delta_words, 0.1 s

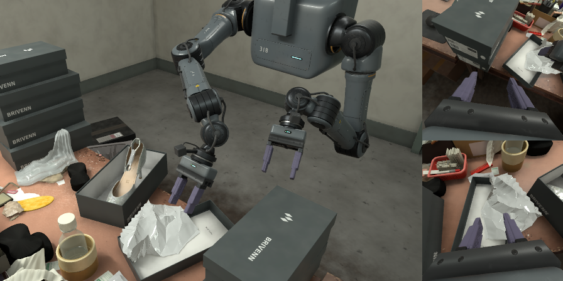R -66 626 711, -40 78 -48, -77 0 64, 47. L 197 560 777, -28 71 -65, -92 0 40, 67. Base. Camera 729, 1 51 86, 100 -2 0

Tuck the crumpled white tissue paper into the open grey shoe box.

R left 4 down 36 near 8 tipaway 0 L right 0 B500500500
